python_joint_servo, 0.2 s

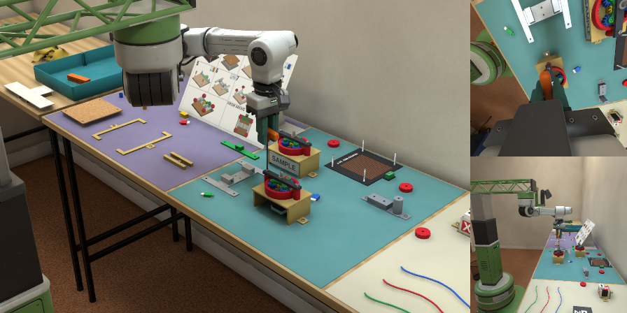R joints -52 83 86 131 -88 -98 -161, 622 -55 193, 0 0 -100, 99 -13 0, 20. Torso joints 447. Base. Camera -407 -1126 934, 57 67 -47, 75 -66 -3
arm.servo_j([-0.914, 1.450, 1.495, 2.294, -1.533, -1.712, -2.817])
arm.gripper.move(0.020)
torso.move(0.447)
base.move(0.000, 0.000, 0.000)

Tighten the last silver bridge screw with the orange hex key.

arm.servo_j([-0.915, 1.445, 1.505, 2.295, -1.522, -1.708, -2.619])
arm.gripper.move(0.000)
